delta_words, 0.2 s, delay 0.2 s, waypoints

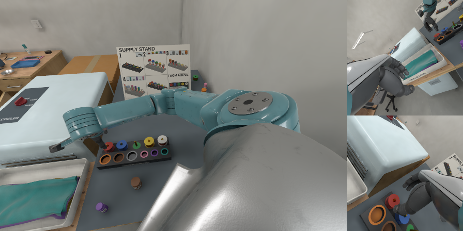R -280 438 295, -1 100 0, -43 0 90, 58, tips 15 11 125, 22 83 125, 4 83 125. L -412 376 -88, -10 97 23, 40 25 -88, 32, tips 15 -23 124, 21 -70 125, 4 -70 125. Base. Head -59 46. Camera 524, 0 72 70, 100 0 0

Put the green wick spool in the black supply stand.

R left 9 up 20 away 23 tipright 1 open 1t500500500i500500500m500501500 L right 0 close 1t500501500i499499500m500500500 B500500500 E500500
